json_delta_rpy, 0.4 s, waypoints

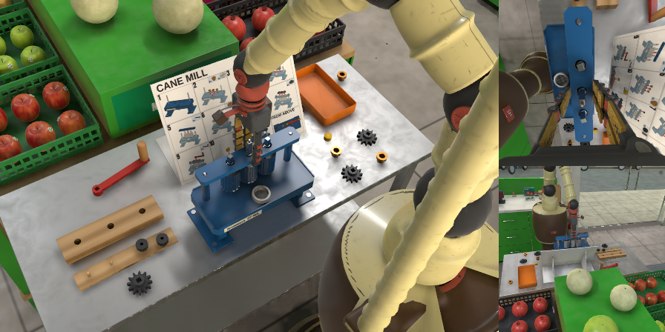R 484 113 213, 0 0 -100, 100 -3 0, 45. Base. Camera -171 591 1233, 48 -36 -80, -56 -83 3

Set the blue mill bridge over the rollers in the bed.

{"arm": {"position": {"x": -0.1, "y": 0.4, "z": -7.7}, "rotation": {"roll": 0.0, "pitch": 0.1, "yaw": 0.0}, "grip": 0.27}, "base": {"forward": 0.0, "left": 0.1, "turn_left": 0.0}}
